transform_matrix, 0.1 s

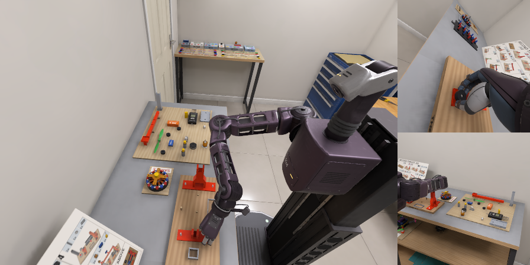R 390 179 892, 12 -5 -99, 43 90 1, 18, tips 11 24 104, 20 54 105, 5 55 105, -8 35 47, -18 35 43. Base. Camera 441 433 1614, 3 -75 -66, -100 -7 4
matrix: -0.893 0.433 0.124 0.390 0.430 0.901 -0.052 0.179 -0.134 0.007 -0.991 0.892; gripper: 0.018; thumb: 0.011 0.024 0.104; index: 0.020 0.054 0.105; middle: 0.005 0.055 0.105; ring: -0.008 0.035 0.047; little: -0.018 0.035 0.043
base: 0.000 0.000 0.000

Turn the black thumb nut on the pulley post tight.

matrix: -0.891 0.436 0.125 0.391 0.432 0.900 -0.054 0.179 -0.136 0.006 -0.991 0.892; gripper: 0.019; thumb: 0.010 0.022 0.104; index: 0.020 0.056 0.105; middle: 0.005 0.057 0.105; ring: -0.008 0.034 0.048; little: -0.018 0.035 0.042
